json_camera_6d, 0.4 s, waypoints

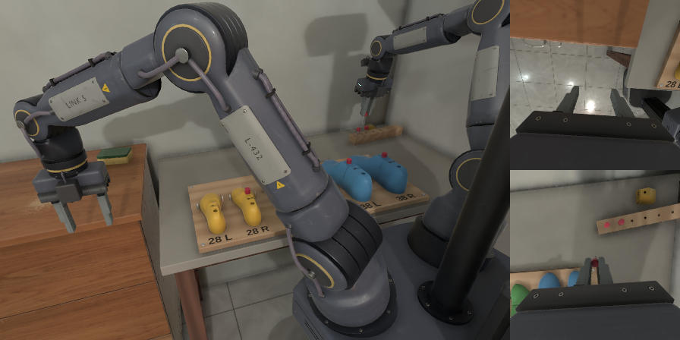R 395 -208 1040, -2 76 65, 96 -17 23, 13. L -334 105 591, 4 87 49, 96 -17 23, 60. Base. Camera 499, -3 -87 -49
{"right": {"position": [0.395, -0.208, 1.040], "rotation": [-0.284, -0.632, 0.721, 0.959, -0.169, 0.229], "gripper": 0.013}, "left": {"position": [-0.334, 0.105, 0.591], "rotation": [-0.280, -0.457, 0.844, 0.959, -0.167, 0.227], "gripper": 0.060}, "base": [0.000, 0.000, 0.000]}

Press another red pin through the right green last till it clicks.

{"right": {"position": [0.310, -0.149, 0.943], "rotation": [-0.284, -0.630, 0.723, 0.958, -0.166, 0.232], "gripper": 0.000}, "left": {"position": [-0.334, 0.105, 0.591], "rotation": [-0.280, -0.458, 0.844, 0.959, -0.168, 0.227], "gripper": 0.060}, "base": [0.000, 0.000, 0.000]}
